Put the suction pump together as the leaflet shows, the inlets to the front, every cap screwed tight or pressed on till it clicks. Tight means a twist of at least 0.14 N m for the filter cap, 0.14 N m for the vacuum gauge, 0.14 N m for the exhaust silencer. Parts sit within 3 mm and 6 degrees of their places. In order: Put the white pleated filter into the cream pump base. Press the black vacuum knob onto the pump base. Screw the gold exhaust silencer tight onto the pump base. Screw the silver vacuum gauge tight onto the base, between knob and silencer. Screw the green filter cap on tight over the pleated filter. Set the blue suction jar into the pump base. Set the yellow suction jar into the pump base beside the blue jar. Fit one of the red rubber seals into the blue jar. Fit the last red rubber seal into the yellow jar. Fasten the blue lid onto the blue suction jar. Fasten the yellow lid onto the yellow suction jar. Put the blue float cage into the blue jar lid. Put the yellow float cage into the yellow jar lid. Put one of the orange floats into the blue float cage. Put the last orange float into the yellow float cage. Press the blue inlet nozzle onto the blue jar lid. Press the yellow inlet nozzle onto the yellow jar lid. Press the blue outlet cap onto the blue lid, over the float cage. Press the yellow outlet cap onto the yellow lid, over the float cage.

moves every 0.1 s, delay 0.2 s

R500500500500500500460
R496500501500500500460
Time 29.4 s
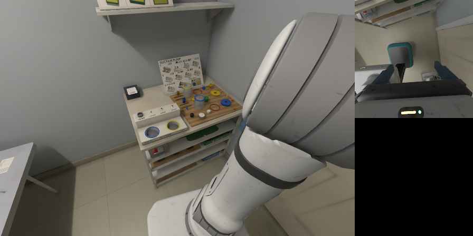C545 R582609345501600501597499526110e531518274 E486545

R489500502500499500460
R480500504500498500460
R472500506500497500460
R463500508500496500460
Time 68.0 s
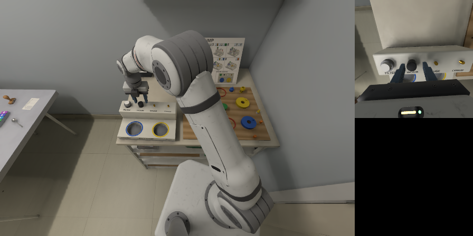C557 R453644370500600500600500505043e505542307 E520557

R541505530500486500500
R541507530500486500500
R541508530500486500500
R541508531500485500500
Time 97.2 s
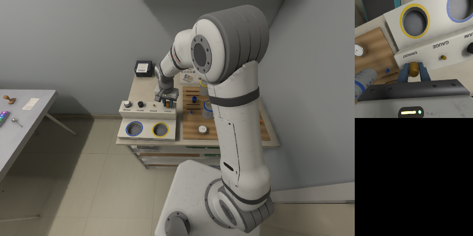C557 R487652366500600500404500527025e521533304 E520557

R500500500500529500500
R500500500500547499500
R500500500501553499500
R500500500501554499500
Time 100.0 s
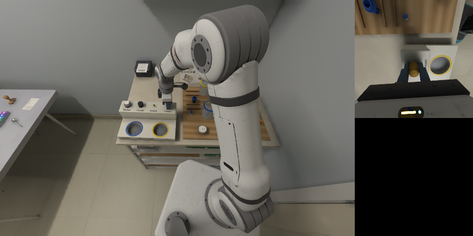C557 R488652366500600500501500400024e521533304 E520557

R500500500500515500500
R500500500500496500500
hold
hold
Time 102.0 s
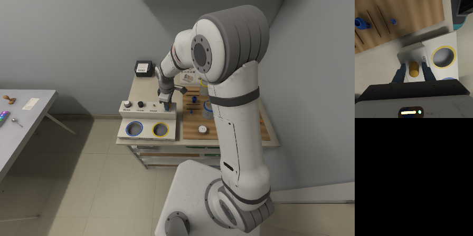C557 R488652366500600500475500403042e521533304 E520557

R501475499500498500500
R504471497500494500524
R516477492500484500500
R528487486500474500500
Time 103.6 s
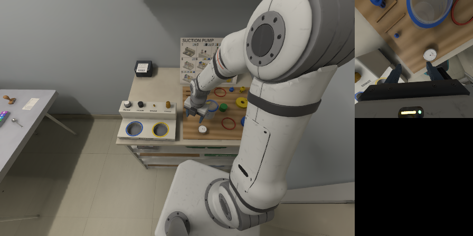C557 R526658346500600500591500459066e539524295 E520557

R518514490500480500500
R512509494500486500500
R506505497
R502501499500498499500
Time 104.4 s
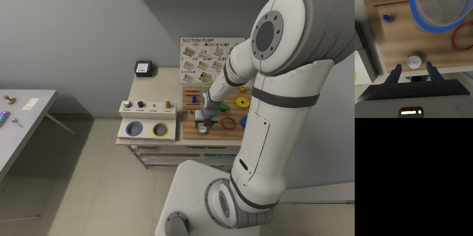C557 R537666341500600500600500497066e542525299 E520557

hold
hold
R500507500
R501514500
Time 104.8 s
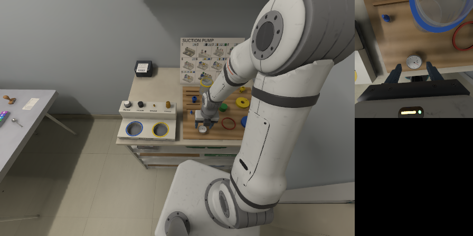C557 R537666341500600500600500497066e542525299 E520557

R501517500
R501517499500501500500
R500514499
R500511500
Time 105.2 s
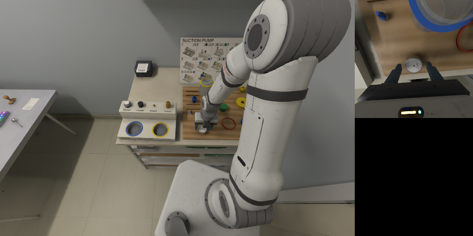C557 R537673341500600500600500497066e542529305 E520557

R500506500
hold
hold
R500499500500500500460
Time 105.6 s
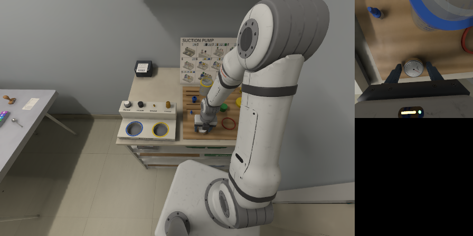C557 R537677341500600500600500496066e541531308 E520557

R500500500500500500460
R500500500500500500460
hold
R500500500500500500460
R500500500500500500460
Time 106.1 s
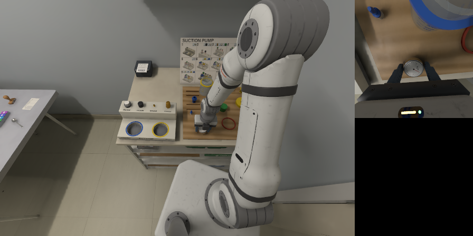C557 R537676341500600500600500496052e541531308 E520557

R500500500500500500490
R500500500500500500490
R500500500500500500490
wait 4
R500493500
R499485501
R493476502500499500500
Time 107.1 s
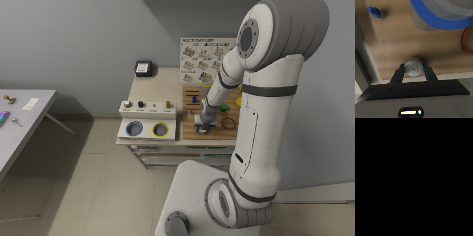C557 R537676341500600500600500496048e541531308 E520557

R486471506
R475468510500499500500
R466467513500498500500
R462467515
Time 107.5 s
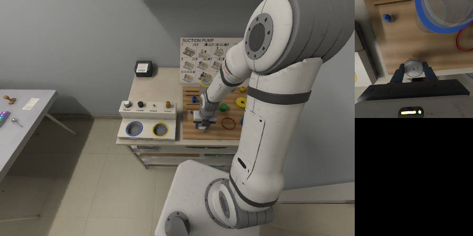C557 R532665343500600500600500497048e540525297 E520557

R461467516500498500500
R460467516
R459467516499498501500
R459468516
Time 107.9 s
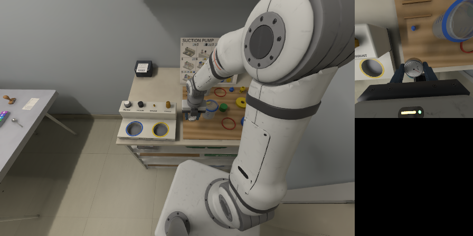C557 R516650349501600500600499500048e535522290 E520557

R459470516500498501500
R456474517
R454479518500498500500
R453486518
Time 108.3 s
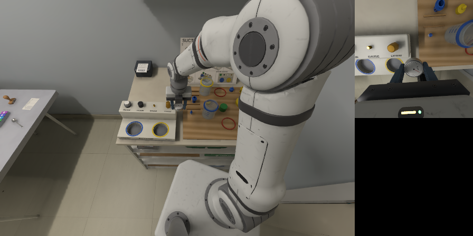C557 R500638355500600500600500502048e531522289 E520557

R454491518500499500500
R459496516501499501500
R466500513501499501500
R476501509500499501500
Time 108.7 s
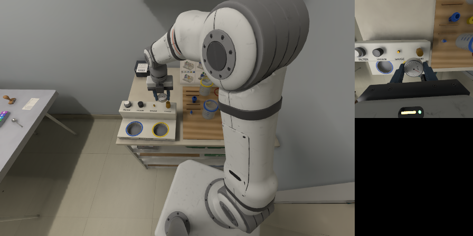C557 R477631363501600500600499505048e520529296 E520557

R485501506
R493500503
hold
hold
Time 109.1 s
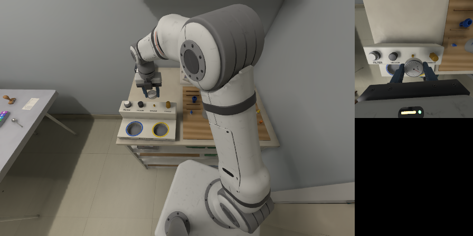C557 R468631367500600500600500506048e516532299 E520557

hold
hold
R500505500
R500511500
R500517500
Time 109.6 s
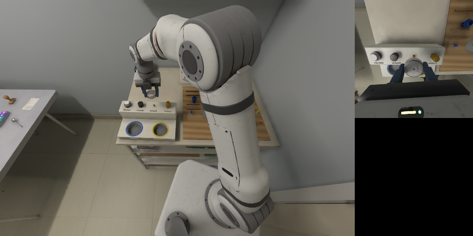C557 R467631367500600500600500506048e515532299 E520557

R501519500
R501519500
R500519500
R500517500
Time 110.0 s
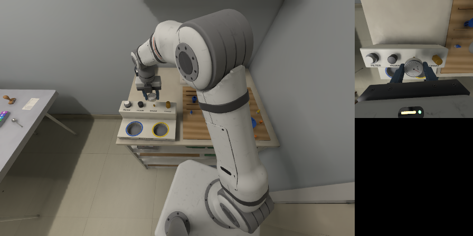C557 R468638367500600500600500506048e514534301 E520557

R500514500
R500510499
R500508499
R500504500
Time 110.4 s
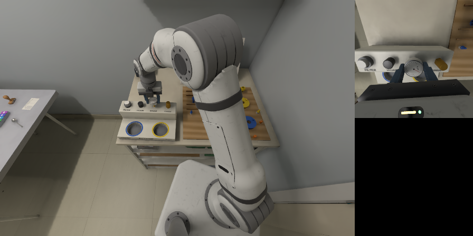C557 R468646367500600500600500506048e512537304 E520557

hold
hold
hold
hold
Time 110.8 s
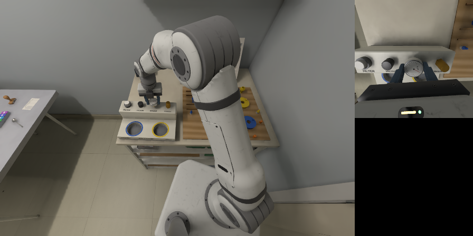C557 R467647367500600500600500506048e512537304 E520557

R500503500
R501502500
R500502499
hold
R499502500
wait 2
R500501501
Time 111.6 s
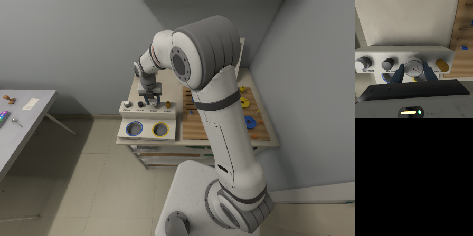C557 R467647367500600500600500506048e512537304 E520557

R500502502
R500502501
R502502500
hold
R502502499
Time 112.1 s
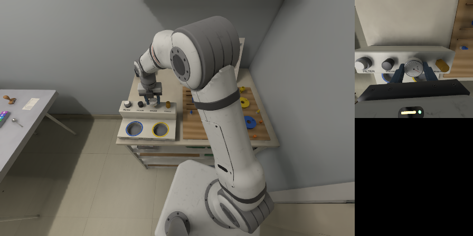C557 R467647367500600500600501506048e512537304 E520557

R502501498
R502502497
R500502498
R499502498
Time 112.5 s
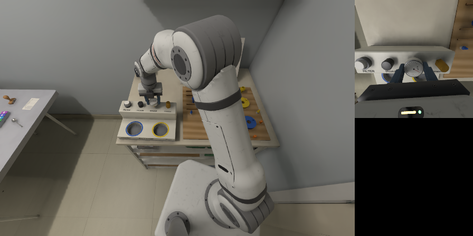C557 R468647367499600500600501506048e512536304 E520557

R498502498
R499501500
R500500501
hold
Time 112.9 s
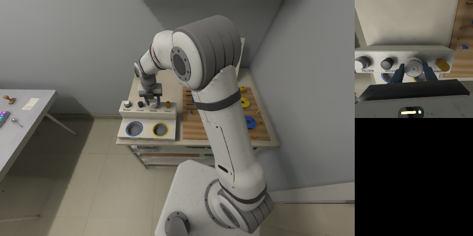C557 R468647366500600500600500506048e512536304 E520557

R500501500501500500500
R500502500
R500502500
R500502500
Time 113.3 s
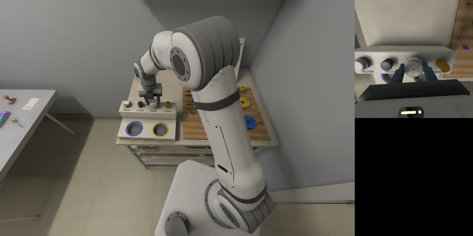C557 R467648366500600500600500506048e512537304 E520557

R500502500
R500502500501500500500
R500503500
R500504500
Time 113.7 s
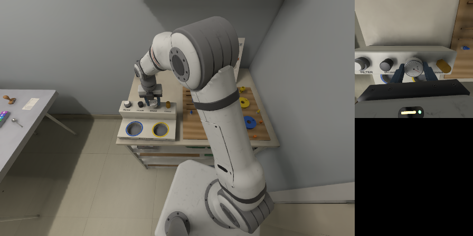C557 R467649367500600500600500506048e511537304 E520557

hold
R500503500
hold
hold
R500502500
R500500500
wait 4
R500501500
R500503500499504500500
R500503500499523500500
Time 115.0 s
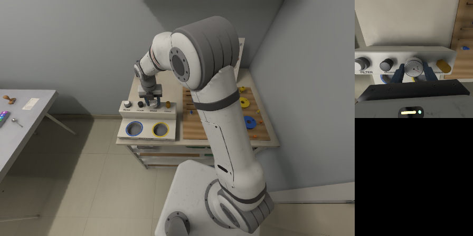C557 R467649366500600501600500506048e512537304 E520557

R500503500499543500500
R500503500500552500500
R500503500500555500500
R500503500500555500500
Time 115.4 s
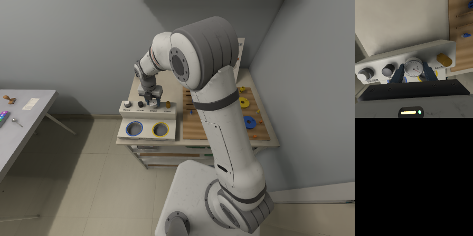C557 R467649367500600500593500464048e511537305 E520557

R500503500500555500500
R501503500500555500500
R501503500500555499500
R501503499500555499500
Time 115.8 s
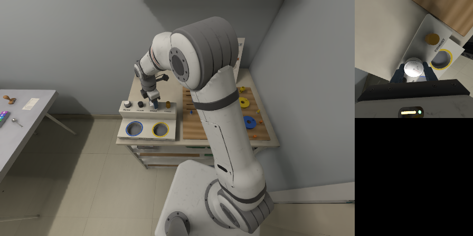C557 R467649367500600500546501411048e511537305 E520557

R501503499500553500500
R501503499500546500500
R501503499500536499500
R501503499500521499500
